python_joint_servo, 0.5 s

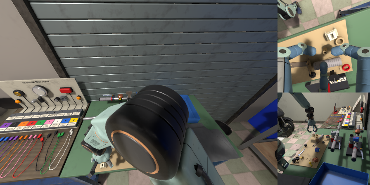R joints -57 31 112 -11 32 20, 233 393 88, 0 2 -100, 70 71 2, 35, tips 0 -26 132, 22 12 133, -22 13 132. Torso joints 279. Base. Camera 58 207 740, 77 -2 -64, -3 -100 0
arm.servo_j([-0.992, 0.539, 1.956, -0.189, 0.564, 0.357])
arm.gripper.move(0.035)
arm.move_thumb(0.000, -0.026, 0.132)
arm.move_index(0.022, 0.012, 0.133)
arm.move_middle(-0.022, 0.013, 0.132)
torso.move(0.279)
base.move(0.000, 0.000, 0.000)

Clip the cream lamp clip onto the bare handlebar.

arm.servo_j([-1.056, 0.609, 1.903, -0.220, 0.580, 0.380])
arm.move_index(0.022, 0.013, 0.132)
arm.move_middle(-0.022, 0.013, 0.133)
